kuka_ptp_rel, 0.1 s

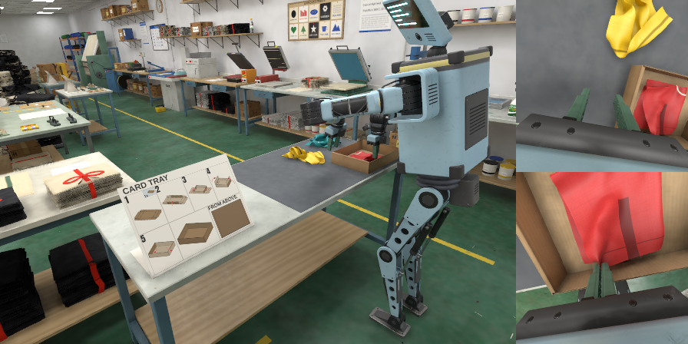R joints 73 23 -95 120 -120 91 99, 274 -50 870, 0 -2 -100, 0 -100 2, 2. L joints 89 43 -95 121 65 -76 80, 402 149 943, 20 -8 -98, -1 -100 8, 44. Torso joints 505. Base. Camera -527 1404 1474, 71 -58 -40, -65 -76 -5

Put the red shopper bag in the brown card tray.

R: PTP_REL {A1 -0.13, A2 -1.16, A3 -0.24, A4 -1.18, A5 -0.01, A6 0.43, A7 0.12}
R: GRIP(1.0)
L: PTP_REL {A1 0.01, A2 -0.08, A3 0.00, A4 0.00, A5 -0.01, A6 -0.05, A7 0.06}
